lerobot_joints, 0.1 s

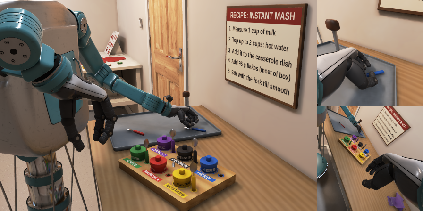R joints 80 90 -73 115 114 -62 -40, 378 -348 302, 0 1 -100, 50 87 0, 28, tips 15 26 125, 24 68 125, 6 69 125. L joints -3 43 -20 92 -25 -40 145, 480 424 29, 72 -26 -65, -34 -94 0, 9, tips 17 -30 106, 18 -64 107, 6 -43 74. Torso joints 384. Base. Camera 632 -823 530, -23 92 -31, 97 23 -5
{"right_j1.pos": 79.9, "right_j2.pos": 89.8, "right_j3.pos": -73.1, "right_j4.pos": 115.4, "right_j5.pos": 114.1, "right_j6.pos": -62.4, "right_j7.pos": -39.8, "right_grip.pos": 29, "right_thumb_x.pos": 15.1, "right_thumb_y.pos": 25.5, "right_thumb_z.pos": 124.6, "right_index_x.pos": 24.3, "right_index_y.pos": 67.7, "right_index_z.pos": 124.9, "right_middle_x.pos": 5.9, "right_middle_y.pos": 68.8, "right_middle_z.pos": 125.2, "left_j1.pos": -2.8, "left_j2.pos": 42.6, "left_j3.pos": -20.1, "left_j4.pos": 92.1, "left_j5.pos": -25.1, "left_j6.pos": -39.9, "left_j7.pos": 144.8, "left_grip.pos": 9, "left_thumb_x.pos": 17.3, "left_thumb_y.pos": -29.9, "left_thumb_z.pos": 106.2, "left_index_x.pos": 17.9, "left_index_y.pos": -64.2, "left_index_z.pos": 107.3, "left_middle_x.pos": 6.2, "left_middle_y.pos": -43.4, "left_middle_z.pos": 74.0, "t1.pos": 384.0, "forward.pos": 0.0, "left.pos": 0.0, "turn_left.pos": 0.0}

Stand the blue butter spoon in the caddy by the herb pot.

{"right_j1.pos": 79.9, "right_j2.pos": 89.8, "right_j3.pos": -73.1, "right_j4.pos": 115.4, "right_j5.pos": 114.0, "right_j6.pos": -62.4, "right_j7.pos": -39.8, "right_grip.pos": 29, "right_thumb_x.pos": 14.9, "right_thumb_y.pos": 25.4, "right_thumb_z.pos": 124.6, "right_index_x.pos": 24.3, "right_index_y.pos": 67.7, "right_index_z.pos": 124.9, "right_middle_x.pos": 5.9, "right_middle_y.pos": 68.8, "right_middle_z.pos": 125.2, "left_j1.pos": -2.5, "left_j2.pos": 42.1, "left_j3.pos": -20.5, "left_j4.pos": 91.1, "left_j5.pos": -26.0, "left_j6.pos": -39.4, "left_j7.pos": 145.3, "left_grip.pos": 10, "left_thumb_x.pos": 17.3, "left_thumb_y.pos": -29.9, "left_thumb_z.pos": 106.3, "left_index_x.pos": 17.9, "left_index_y.pos": -64.5, "left_index_z.pos": 107.2, "left_middle_x.pos": 6.3, "left_middle_y.pos": -43.5, "left_middle_z.pos": 74.2, "t1.pos": 384.0, "forward.pos": 0.0, "left.pos": 0.0, "turn_left.pos": 0.0}
